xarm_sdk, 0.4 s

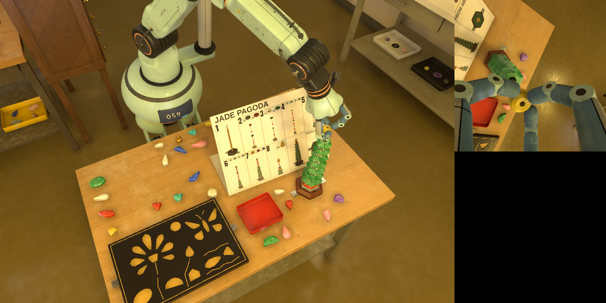R 572 304 329, 23 36 -90, 97 -7 22, 18, tips 0 -22 133, 4 3 132, -20 13 133. Base. Camera 986 -231 1029, -54 27 -79, 46 89 -2
arm.set_servo_cartesian([572.2, 303.8, 328.8, 166.2, -21.6, 91.2])
arm.set_gripper_position(106)
arm.move_thumb(0.0, -21.9, 132.5)
arm.move_index(3.8, 2.9, 131.6)
arm.move_middle(-20.2, 12.7, 132.8)
base.move(0.0, 0.0, 0.0)

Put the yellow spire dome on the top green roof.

arm.set_servo_cartesian([570.8, 312.7, 324.1, 166.2, -21.6, 91.3])
arm.set_gripper_position(20)
arm.move_thumb(0.0, -16.1, 128.8)
arm.move_index(0.4, 2.0, 129.6)
arm.move_middle(-12.7, 5.3, 127.3)
base.move(0.1, 0.0, 0.0)
